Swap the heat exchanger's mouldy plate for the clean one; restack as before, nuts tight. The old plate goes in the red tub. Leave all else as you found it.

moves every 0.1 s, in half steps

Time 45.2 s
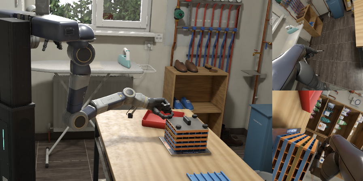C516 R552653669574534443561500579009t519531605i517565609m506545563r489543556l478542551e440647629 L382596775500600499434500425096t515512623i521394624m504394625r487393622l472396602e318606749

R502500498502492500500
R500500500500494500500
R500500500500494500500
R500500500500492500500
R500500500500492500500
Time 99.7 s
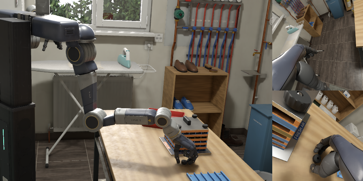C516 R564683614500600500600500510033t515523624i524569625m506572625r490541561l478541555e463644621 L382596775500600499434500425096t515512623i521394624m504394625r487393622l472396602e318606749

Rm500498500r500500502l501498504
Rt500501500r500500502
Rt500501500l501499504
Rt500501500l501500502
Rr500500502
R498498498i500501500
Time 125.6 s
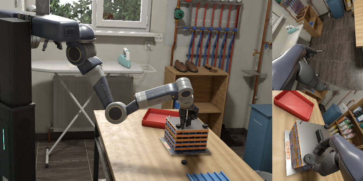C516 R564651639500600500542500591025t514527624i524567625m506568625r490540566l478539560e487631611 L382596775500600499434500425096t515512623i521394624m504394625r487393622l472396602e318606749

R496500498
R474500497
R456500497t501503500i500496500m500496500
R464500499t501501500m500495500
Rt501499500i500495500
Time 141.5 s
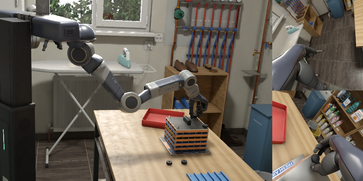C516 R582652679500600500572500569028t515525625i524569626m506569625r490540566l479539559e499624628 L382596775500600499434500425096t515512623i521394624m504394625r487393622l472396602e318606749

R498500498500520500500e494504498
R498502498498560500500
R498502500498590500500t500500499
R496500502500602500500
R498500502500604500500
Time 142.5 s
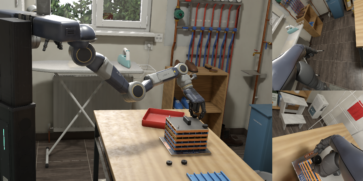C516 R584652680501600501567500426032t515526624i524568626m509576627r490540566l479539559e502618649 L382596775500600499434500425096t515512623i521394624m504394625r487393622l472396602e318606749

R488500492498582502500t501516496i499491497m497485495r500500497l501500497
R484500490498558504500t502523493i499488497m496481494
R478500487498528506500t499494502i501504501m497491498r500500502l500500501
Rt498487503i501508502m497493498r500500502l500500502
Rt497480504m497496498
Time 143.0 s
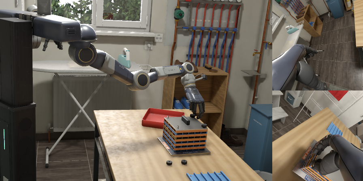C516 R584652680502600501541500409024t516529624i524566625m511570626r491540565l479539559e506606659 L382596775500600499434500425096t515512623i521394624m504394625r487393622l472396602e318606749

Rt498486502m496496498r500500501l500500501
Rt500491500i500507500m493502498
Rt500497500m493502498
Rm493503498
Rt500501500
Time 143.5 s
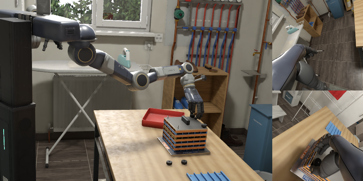C516 R582652678500600500539500408039t515519625i524574625m503573624r491540566l479539559e506607659 L382596774500600499433500425096t515512623i521394624m504394625r487393622l472396602e318606749

R496494500m501502501
R500492502m503501501
R500486500m503501501
R500478498
R498476496
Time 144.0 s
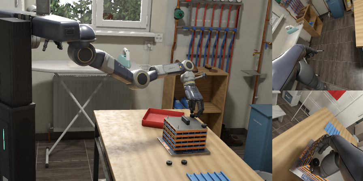C516 R582648679500600500539500408040t515519625i524574625m506574625r491540566l479539559e506605659 L382596775500600499433500425096t515512623i521394624m504394625r487393622l472396602e318606749

R498480496
R498488498
hold
hold
hold
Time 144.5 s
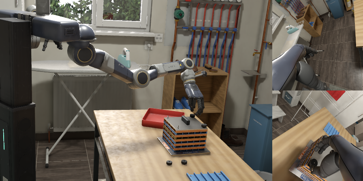C516 R582646679500600500539500408040t515519625i524574625m506574625r491540566l479539559e507605659 L382596775500600499434500425096t515512623i521394624m504394625r487393622l472396602e318606749

R498492498t500503500i500499500m500499500
R498488498t500506499i500498500m500498500
R498490496t502521495i499491498m500491497r499500498l500500498
Rt500506499i500498500m500498500r499500500l501500500
R498502498t502519494i499490498m500491497r500500498l500500499
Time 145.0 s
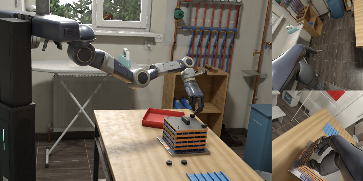C516 R582645678500600500539500408021t516532622i523569624m506569624r490540565l479539559e507604659 L382596775500600499434500425096t515512623i521394624m504394625r487393622l472396602e318606749

R498508500t499490502i500502501m500502502r500500501l500500501
Rl500500501
hold
hold
hold
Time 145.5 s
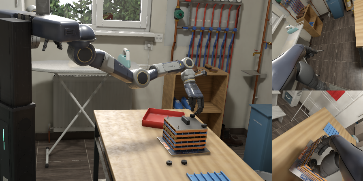C516 R582646679500600500539500408031t515524624i523570625m506570625r490540566l479539560e507605660 L382596775500600499434500425096t515512623i521394624m504394625r487393622l472396602e318606749

R496498504
R494500512
R492498516
R494498514
R496498508
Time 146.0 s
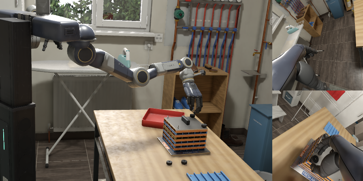C516 R581646682500600500539500408032t515523624i523570625m506570625r490540566l479539560e506604662 L382596775500600499434500425096t515512623i521394624m504394625r487393622l472396602e318606749

hold
hold
hold
R494502490500482500500
R490506484500466500500i500501500
R488518482500466500500t500505499i500498500m500497499r500500499l500500499
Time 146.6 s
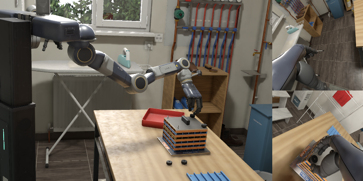C516 R580647680500600500553500415032t515523624i523570625m506570625r490540566l479539560e505610657 L382596775500600499433500425096t515512623i521394624m504394625r487393622l472396602e318606749

R492524488500476500500t500501500i500499500m500499500r501500500l501500500
R496524494500488500500t501506499i500497500m500497499r500500499l500500499
R498518498t500500501m500498500r500500501l500500501
R500510498t500502501i500496500m500496500
Rt500501501i500496500m500496501
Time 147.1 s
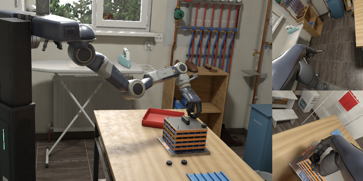C516 R580652679500600499560500420024t515527624i523566625m506566625r490540566l478539560e502616653 L382596775500600499434500425096t515512623i521394624m504394625r487393622l472396602e318606749

R498498498t500504500i500496500m500496500
Rt500505500i500496500m500495500
Rt500501500i500501500m500499500
Rt500508498i500497499m500497499r500500498l501500499
Rt501516495i499494498m500494497r500500497l501500497
R498500498502494500500t502520493i499490497m500491496
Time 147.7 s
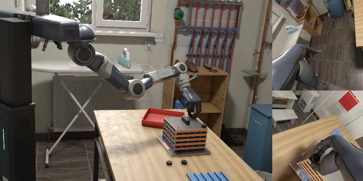C516 R579652680500600500560500420019t516530624i524564625m506563625r490540564l479539558e502616653 L382596775500600499434500425096t515512623i521394624m504394625r487393622l472396602e318606749

R500500498502472500500r500500497l501500497e493520472
R500498496500446500500t501519494i499490497m499490496r500500497l501501497
R500498498500418500500
R500500498500398500500t499519494i498490497r500500497l500500498
R500500498500390500500m500492497r500500497l500500498e470538427
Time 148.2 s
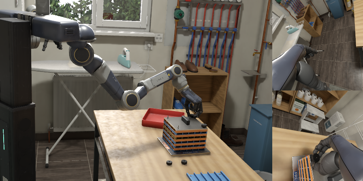C516 R579652679499600500597501476018t517530624i524564625m505562625r490540560l479540554e497626641 L382596775500600499434500425096t515512623i521394624m504394625r487393622l472396602e318606749

R500500498500388500500
R500500500502390500500r500501497l500501498
R500500500502392500500
R500500498502392498500
R498500498502394498500t499519494r499501499l500501499
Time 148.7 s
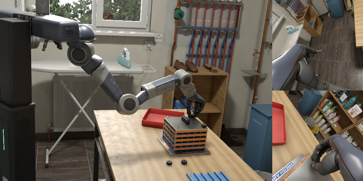C516 R580652679500600500571500570018t516530624i523563625m506562625r490541557l479540552e497626628 L382596775500600499434500425096t515512623i521394624m504394625r487393622l472396602e318606749

R498498500502422500500
R500498500500458500500t499516495i499492498m500493497
R498498500500482498500t500507498i500497499m500497499
Rt501500500i500501500m500501500r501499500l500499501
Rt500499500i500502500m500502500
Rt500497500i500503500m500503500
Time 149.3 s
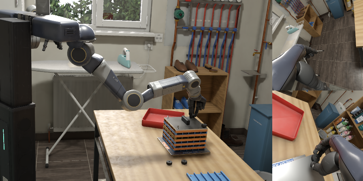C516 R580652679501600500548500588021t516528624i524565625m506564625r490541557l478540552e501621627 L382596775500600499434500425096t515512623i521394624m504394625r487393622l472396602e318606749

Ri500503500m500503500
Ri500502500
hold
Rm500502500r500500503l501499502
Rt499500500r500499504l501499504
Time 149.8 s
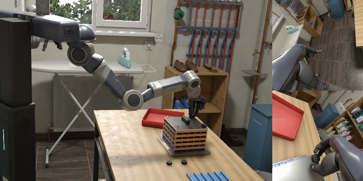C516 R580652680500600500548500588026t516526624i524567625m506567625r491540558l478540553e501621627 L382596775500600499434500425096t515512623i521394624m504394625r487393622l472396602e318606749

Rl500499503
Rl500500502
Rr500500502l500500502
R500500496i500501500m501500500r499501505l501500504
R510500482i500500501m501499500r499500503l500500502
R519498464r500500502l500500502
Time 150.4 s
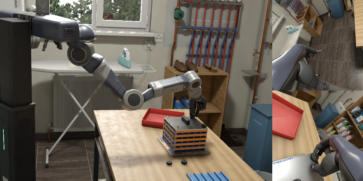C516 R581652677500600500548500588027t515526624i524570626m506568625r490540564l479539559e502621626 L382596775500600499434500425096t515512623i521394624m504394625r487393622l472396602e318606749

R505498478i500499500r500500502l500500501
R476500505e490510494
R458500519i499494498
R449500521i500492498
R467500529i500493498
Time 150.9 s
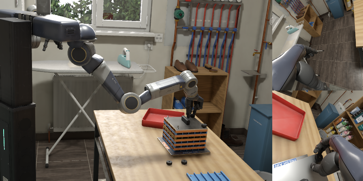C516 R575652680501600500548499587028t515526624i524566625m506572626r490540566l479539560e499624625 L382596775500600499433500425096t515512623i521394624m504394625r487393622l472396602e318606749

R497500540i500498500m500493498
R523498521i500502501
R536500491m500499500
R543500475m500501500
R547498473
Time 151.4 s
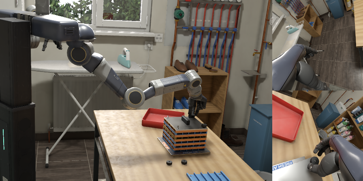C516 R582652681500600500548501588032t521520625i524567625m506567625r490540566l479539560e503619628 L381596775501600499433500425096t515512623i521394624m504394625r487393622l472396602e318606749

R529498467t491506499
R495500462t494507499
R471500477t499502500
R458496507500500500500t501500500
R449498523
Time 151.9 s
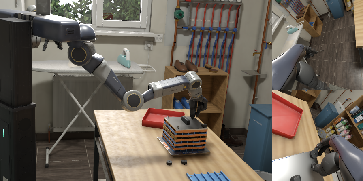C516 R580651677501600500549500587028t514527624i524573626m506568625r490540566l479539560e501621625 L382596775500600499434500425096t515512623i521394624m504394625r487393622l472396602e318606749

R447500525t501499500i500494499
R469500529i500494499
R501500536i500499500m500493499
R528498519m500497500
R538500491m500499500
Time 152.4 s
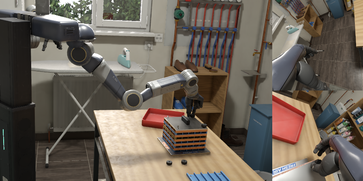C516 R578651683500600500548500588026t517526624i524567626m506567625r490540566l479539560e501622628 L382596775500600499434500425096t515512623i521394624m504394625r487393622l472396602e318606749

R543498475m500501500
R547498471
R527500467t491506499e514482486
R495500462t495507499
R471498477t499502500
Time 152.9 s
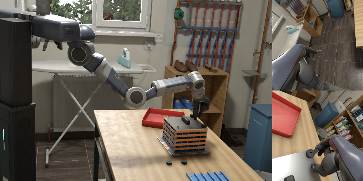C516 R584652675500600500548500588025t513527624i524567626m506568625r490540566l479539560e504618626 L382596775500600499433500425096t515512623i521394624m504394625r487393622l472396602e318606749

R458496507t501500500
R449498523t502499500
R447500523i500494499
R469500529i500494498
R501500536i500499499m501493498
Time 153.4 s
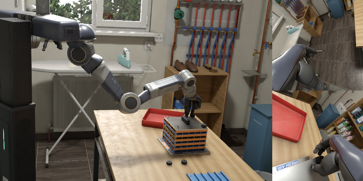C516 R575651682500600500548500588026t515526624i524566625m506569625r490540566l479539560e498624625 L382596775500600499434500425096t515512623i521394624m504394625r487393622l472396602e318606749

R528498519
R538500491i500502501m500499500
R543500475
R547498473
R527498467t491506499
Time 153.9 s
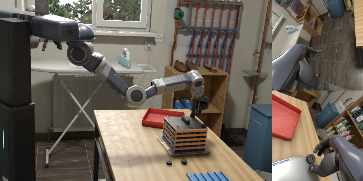C516 R585651679500600500548500588028t516524625i524568626m506567625r490540566l479539560e505617628 L381596775500600499434500425096t515512623i521394624m504394625r487393622l472396602e318606749

R495500462t495507499
R471500477t499502500
R458496507t501500500
R449498523
R447498525i500493499
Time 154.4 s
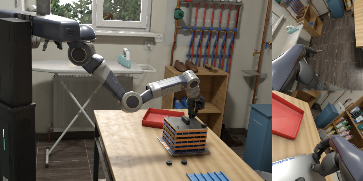C516 R577651678501600500549499587029t514527624i524570626m506572627r490540566l479539560e500623625 L382596775500600499434500425096t515512623i521394624m504394625r487393622l472396602e318606749

R469500529
R501500536i500498499m500494498
R528498519i500501500
R538500491i500501500
R543500475
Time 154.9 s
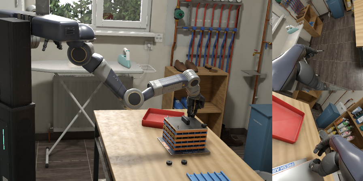C516 R580651682499600500548501588028t522523625i523567625m506567625r490540566l479539560e502621628 L382596775500600499434500425096t515512623i521394624m504394625r487393622l472396602e318606749

R547498473m500501501
R538498481t491506499
Rt494508499
Rt499502500
Rt501500500
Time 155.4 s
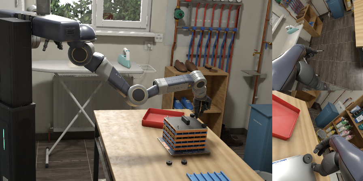C516 R586651680500600500548500588025t513527624i523567625m506568626r490540566l479539560e506616629 L382596775500600499433500425096t515512623i521394624m504394625r487393622l472396602e318606749

hold
hold
R487500478e492510480
R475502463
R464502483
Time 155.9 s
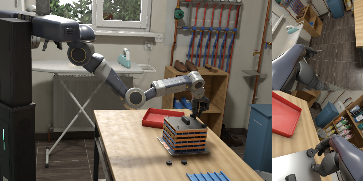C516 R583651675501600500548500587027t514526624i523569626m506568626r490540566l479539560e504618625 L382596775500600499434500425096t515512623i521394624m504394625r487393622l472396602e318606749

R460498513
R449500525
R449500525i501493499
R473500531i500495499m501495498
R507500534i500499500m501493498
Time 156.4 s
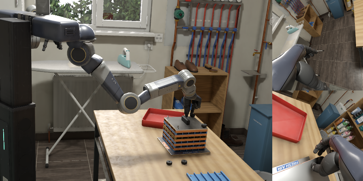C516 R575651682500600500548500588025t514527624i524566625m506568625r490540566l479539560e498625625 L381596775500600499434500425096t515512623i521394624m504394625r487393622l472396602e318606749

R532498513m500498499
R540500487i500501500
R543500475
R545498471
R523498465t492507499
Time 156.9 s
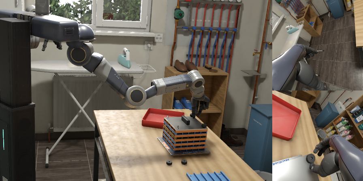C516 R585651679500600500548500588027t515525624i524567625m506567625r490540566l479539560e505617628 L382596775500600499434500425096t515512623i521394624m504394625r487393622l472396602e318606749

R489500464
R466500485t500501500
R458496511
R447498523
R449498523i500493499e478522495
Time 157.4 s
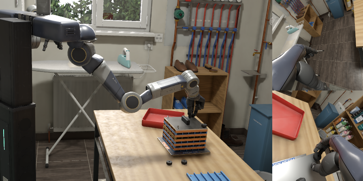C516 R577651679501600500548499587029t514527624i524569625m506573626r490540566l479539560e500623625 L382596775500600499434500425096t515512623i521394624m504394625r487393622l472396602e318606749

R475500531
R507500534i500499500m501494499
R530500513m500498500
R538500487i500501500
R543498475m500501500
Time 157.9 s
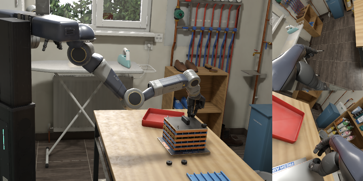C516 R580651682499600500548501588029t521523625i524567625m506567625r490540566l479539560e502620627 L382596775500600499433500425096t515512623i521394624m504394625r487393622l472396602e318606749

R545498471
R523500465t492506499
R489500464t497504499
R466498485t500501500
R458496513
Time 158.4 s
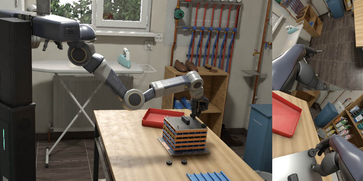C516 R581651676501600500549499587028t514527624i523572626m507568625r490540566l479539560e502620625 L382596775500600499433500425096t515512623i521394624m504394625r487393622l472396602e318606749

R447498525
R449498523i500493499
R475500529m500495499
R507500534i500499500m500493499
R532500513i500501500m500498500
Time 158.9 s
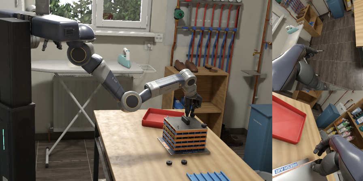C516 R576651684500600500548500588025t515526624i523566625m506567625r490540566l479539560e500623627 L381596775500600499434500425096t515512623i521394624m504394625r487393622l472396602e318606749

R540500485
R543498475m500501500
R545498473
R521498467t495507499e508486486
R487500462e489512472
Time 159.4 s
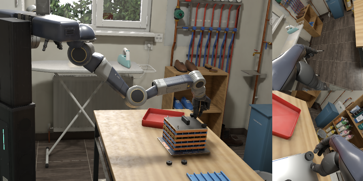C516 R585651677500600500548500588026t514526625i523567625m506567625r490540566l479539560e505617627 L382596775500600499433500425096t515512623i521394624m504394625r487393622l472396602e318606749

R464498483t500501500
R458496513
R449498523t501499500
R453500523i500493499
R477502529
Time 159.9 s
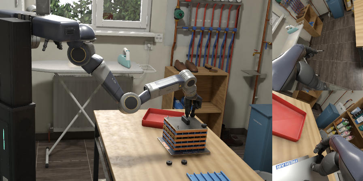C516 R574651680501600500548500588027t515526624i524567625m506570626r490540566l479539560e499624624 L382596775500600499434500425096t515512623i521394624m504394625r487393622l472396602e318606749

R509500534i500499500m500495498
R532498513i500501500m500498499
R540500485m500499500
R543498475m500501501
R543496477t497504499
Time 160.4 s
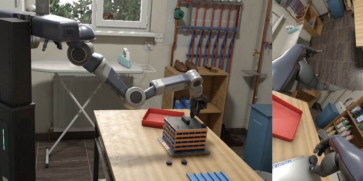C516 R583651680500600500548500588029t515522625i524567625m506567625r490540566l479539560e504618627 L382596775500600499433500425096t515512623i521394624m504394625r487393622l472396602e318606749

R528498489t498507499
Rt499503500
Rt500501500
hold
hold
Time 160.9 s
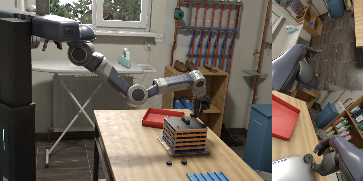C516 R586651679500600500548500588025t515527624i524567625m506568626r490540566l479539560e506616628 L382596775500600499434500425096t515512623i521394624m504394625r487393622l472396602e318606749

Rt500499500
R486500500
R462500501
R458500501t500505500i500496500m500494500
R476498499t501501500
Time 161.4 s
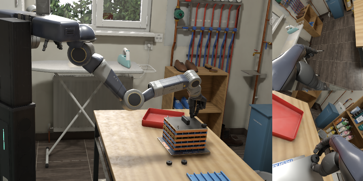C516 R580651680501600500548500588023t514527625i524566625m507565626r490540566l479539560e502621626 L382596775500600499433500425096t515512623i521394624m504394625r487393622l472396602e318606749

Rm500494500
R498500500i500496500m500499499
Rt501505499i500499500m500497498r500500499
Rt501510498i499498499m500496498r500501498l500500498
Rt501512497i499498499m500495498r500500497l501500497
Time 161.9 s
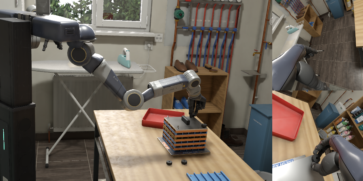C516 R580651680500600500548500588020t515528624i523563625m507563625r490540565l478539559e502621626 L382596775500600499434500425096t515512623i521394624m504394625r487393622l472396602e318606749

Rt501509498r500500497
R498498500500486500500t500508498r500500497l501501497
R498498500500460500500r500500497
R498498500500440500500r500500497l500500498
R498498500500434500500r500500497l500500498
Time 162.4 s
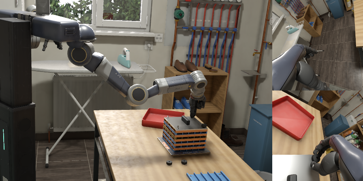C516 R580651679500600500518500598019t517529624i523564625m506562625r490540561l479540555e506615628 L382596775500600499434500425096t515512623i521394624m504394625r487393622l472396602e318606749

R496498500502450500500
R496496500502476500500t496507498m500497499r500501497l500501498
R496494500t495509498i500496499l500501498
Rt495510498
R496494500t495511497i500495498m500496499r499501499l500501499
Rt494511497l500501499
